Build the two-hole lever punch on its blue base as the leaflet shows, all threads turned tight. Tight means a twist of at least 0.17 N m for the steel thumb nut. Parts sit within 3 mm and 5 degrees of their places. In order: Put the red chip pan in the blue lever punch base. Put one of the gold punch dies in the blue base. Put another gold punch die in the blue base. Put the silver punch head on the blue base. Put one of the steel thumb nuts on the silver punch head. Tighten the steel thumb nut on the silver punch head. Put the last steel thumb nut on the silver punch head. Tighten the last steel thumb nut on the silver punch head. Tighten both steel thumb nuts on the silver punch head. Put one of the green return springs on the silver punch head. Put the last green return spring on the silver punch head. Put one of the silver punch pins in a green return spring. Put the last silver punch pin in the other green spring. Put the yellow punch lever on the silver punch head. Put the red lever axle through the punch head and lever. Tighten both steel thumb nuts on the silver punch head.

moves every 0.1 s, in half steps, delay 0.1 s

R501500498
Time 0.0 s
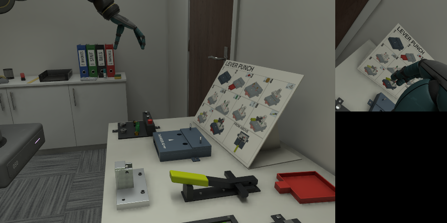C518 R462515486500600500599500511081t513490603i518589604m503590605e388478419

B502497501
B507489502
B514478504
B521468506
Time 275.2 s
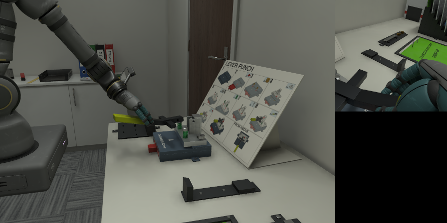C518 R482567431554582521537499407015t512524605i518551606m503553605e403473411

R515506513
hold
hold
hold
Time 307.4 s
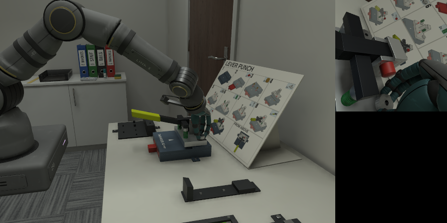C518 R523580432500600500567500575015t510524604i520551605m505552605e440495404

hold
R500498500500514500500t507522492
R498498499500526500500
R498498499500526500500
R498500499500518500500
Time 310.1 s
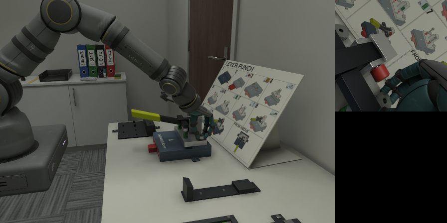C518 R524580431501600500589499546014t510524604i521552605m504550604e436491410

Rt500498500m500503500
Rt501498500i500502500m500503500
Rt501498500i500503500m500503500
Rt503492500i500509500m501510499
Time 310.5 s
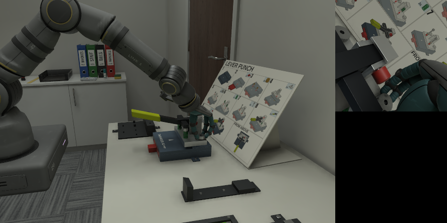C518 R523580432500600500589499545019t508522604i521553605m504554606e436491410

Rt503492500i499509500
Rt503495500m501507500
hold
hold
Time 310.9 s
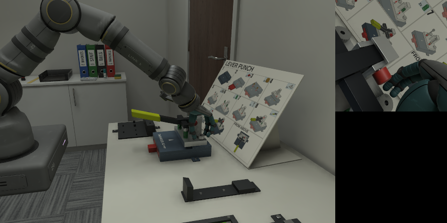C518 R523580432500600500589499545035t511514604i520562605m505563605e436491410

Ri500501500
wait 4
R500502497
hold
hold
hold
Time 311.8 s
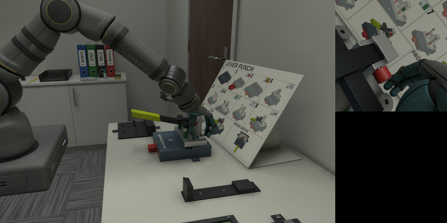C518 R523580432500600500589499545037t512514604i520564605m505564605e436491410

hold
R500474500t501502500i500499500m500499499
R500446500t501509500i499496500m500495499
R499420502t501503500i500499500m500498500
R501410508500502500500t501510499i500495499m500495499
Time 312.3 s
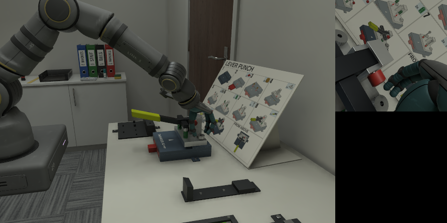C518 R523578432500600500589499545033t513516604i520563605m505562605e435490411

R518412533500508500500t500496500i500501500m500502500
R538420561500512500500
R551438590500518500500t499494501m500503501
R547458610500522500500e512546583
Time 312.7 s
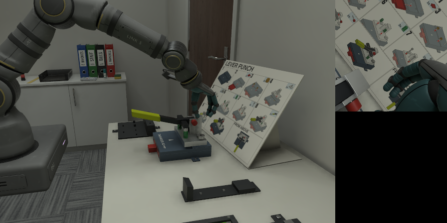C518 R526563437500600500591499542031t513518604i520561605m505562605e431487415

R502484607500524500500e485526583
R454508595500526500500
R424532576500524500500
R422552558500520500500
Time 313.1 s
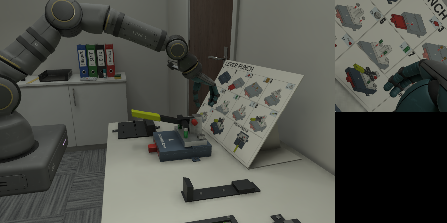C518 R526561454500600500595500530034t513516605i520562605m505563605e430492427

R446562538500514500500
R469566522
R487564508
R496556502
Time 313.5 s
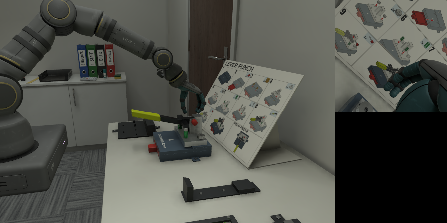C518 R518569460500600500597500523034t513516605i520562605m505562605e423491434

R498538499
R501520498
hold
R501502498
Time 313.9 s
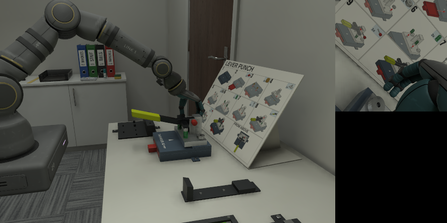C518 R518576460500600500597500522034t513516605i520562605m505562605e425493435

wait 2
R501508498
R501516498
R501524498
R501524498
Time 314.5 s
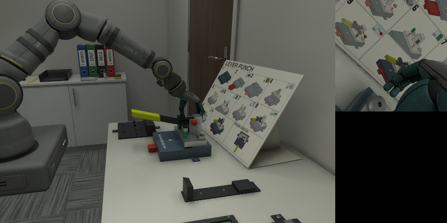C518 R518577460500600500597500522034t513516605i520562605m505562605e426494435

R501518498
hold
hold
hold
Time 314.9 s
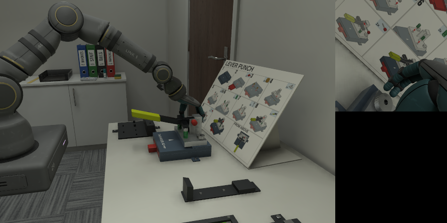C518 R518580461500600500598500522034t513516605i520562605m505562605e427495435

hold
Rt500506500i500496500m500495500
hold
Rt500506500i500496500m500495500
Rt500505500i500496500m500495500
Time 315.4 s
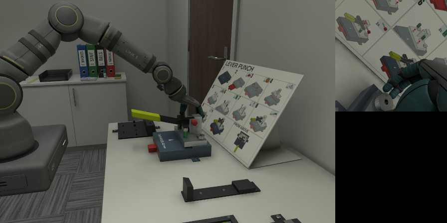C518 R518581460500600500597500522026t513520605i520559605m505558605e427495435

Rt500505500i500496500m500495500
Rt500499500i500496500m500495500
Rt500499500i500496500m500495500
Ri500496500m500499500
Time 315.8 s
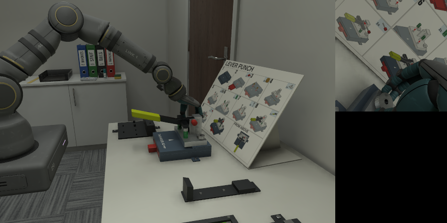C518 R518580460500600500597500522020t512522605i520555605m505554605e427495435

Ri500495500
Rt501505499i500499500m500497499
Rt501512497i499496498m500494497
Rt502518495i499493497m499491496
R498500499500510500500t502519494i499491497m499491496
R500500497500526500500
R501500498500542500500t502517495
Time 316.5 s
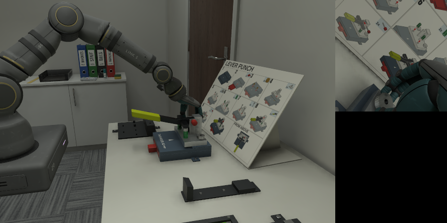C518 R518581460500600500598500522016t512523604i520552605m505551605e427495436

R500498500500552500500
R500498500498548499500t503519494i498491497m500490496
Rt505522492i498490496m500489495
Rt507524491i498489496m500487494
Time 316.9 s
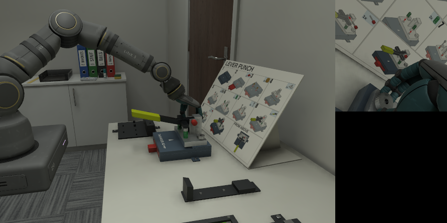C518 R518581460500600500600500498015t509524604i520551605m505552605e422500445

Rm499487494
Rt509523491
Ri497490496
R501498498502504501500
R501498498502514501500
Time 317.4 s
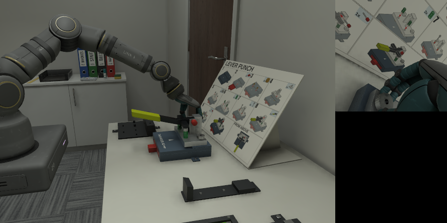C518 R518581460500600500600500492014t508525604i521551605m505552605e421502447

R501498498500526500500t510523491
R501498498500526500500
hold
Rt512524491
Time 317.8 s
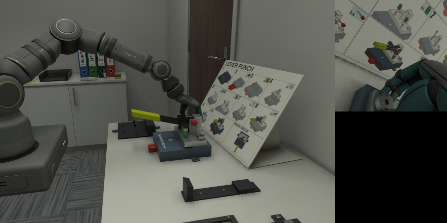C518 R518581460500600500598500483014t508524604i520551605m505552605e420505450

hold
Rt514524491m499486494
hold
hold
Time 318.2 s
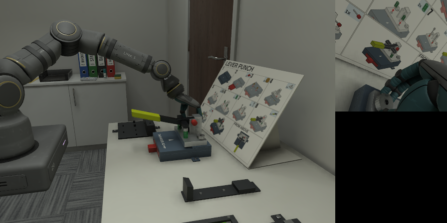C518 R518581460500600500598500480014t508524604i520551604m505552605e419506451

R500498500500514500500
R500498503501526498500t513525490i497488496m501490495
R500498503501526498500
hold
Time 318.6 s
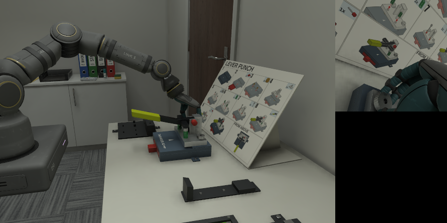C518 R518581460500600500597500475014t509524604i520552605m504549605e419507452

hold
R500498503
R500498503500502500500t506524490
hold
hold
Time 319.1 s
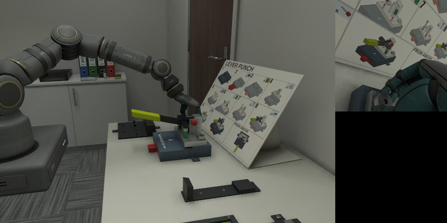C518 R518581460500600500595500468015t516524604i520552605m506550605e418509453

hold
R502498501500514500500t504524491
R500498500500526500500
R500498500500526500500
hold
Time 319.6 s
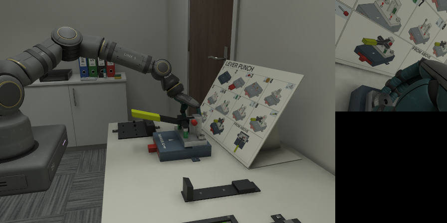C518 R518581460500600500593500463015t515524604i520552605m506551605e418511454

hold
R500498503
hold
hold
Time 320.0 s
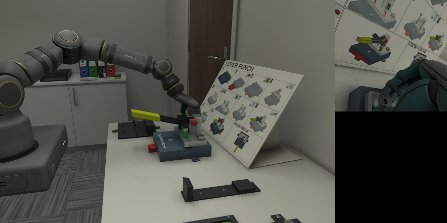C518 R518581460500600500590500456015t514523604i519552605m506551605e419513455

Rt502513497i499494498m499494498
Rt501500500i501500500m500499500
Rt500499500i500501500m500501500
Rt501499500i500502500m500501500
Rt501499500i499502500m500502500
Rt501498500i499503500m500502500
Rt500492500i500508500m500511499
Rt499493500i501508500m500513499
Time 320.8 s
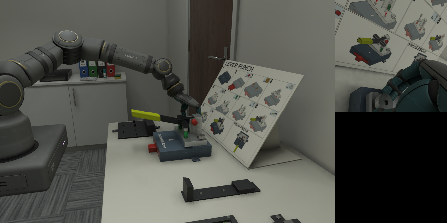C518 R518580460500600500590500456021t514521605i519555605m506554606e419513455

Rt499495500
Rm500503500
Rt499500500
hold
hold
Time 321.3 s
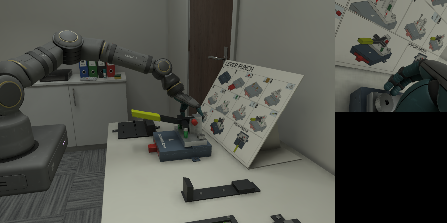C518 R518580461500600500590500456037t513515605i520563606m506564605e419513455

hold
hold
hold
R502498497
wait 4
R500484497500484500500
R500464497500470500500
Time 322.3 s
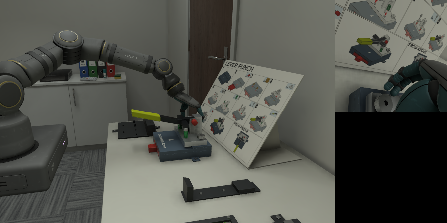C518 R518580460500600500590500456037t513515605i520563606m506564605e419513455

R500432497500468500500
R497408500500474500500e486444475
R491394513
R478394528
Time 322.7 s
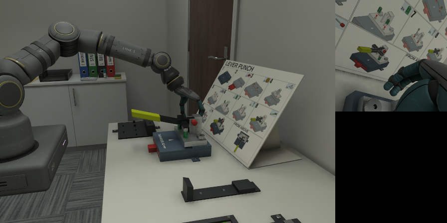C518 R518574460501600500595499468037t513515605i520563606m506564605e417505452

R463404545
R453416560
R452434561
R457450553
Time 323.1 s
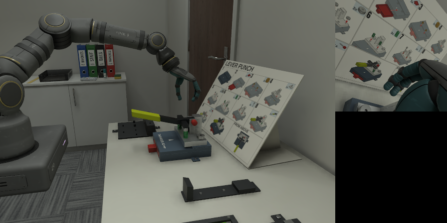C518 R514558465501600500596499472037t513515605i520563605m506564605e412500451

R473468535
hold
hold
hold
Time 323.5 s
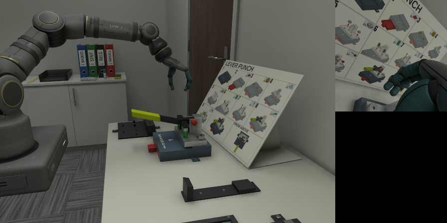C518 R508551473501600500596499472037t513515605i520563605m506564605e408499451

hold
hold
hold
hold
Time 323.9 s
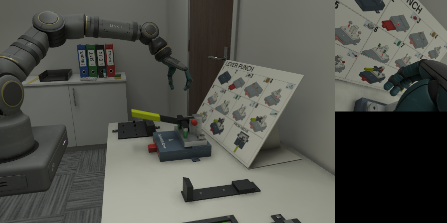C518 R508550474500600500596500472037t513515605i520563605m506564605e408499451

hold
hold
hold
hold
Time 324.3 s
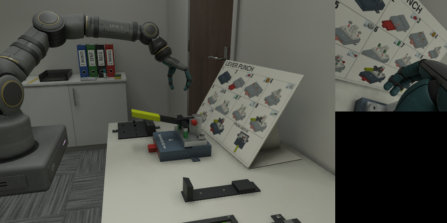C518 R508550474500600500596500472037t513515605i520563605m506564605e408499451

done
